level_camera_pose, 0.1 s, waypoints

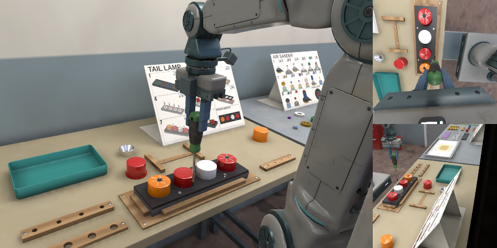R 39 259 609, 0 100 1, 68 0 -73, 31. Base. Camera 1351, 2 40 92, 100 -6 0
R510565402500600501568500427031 B500500500

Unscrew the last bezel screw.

R504566401500600501509501400000
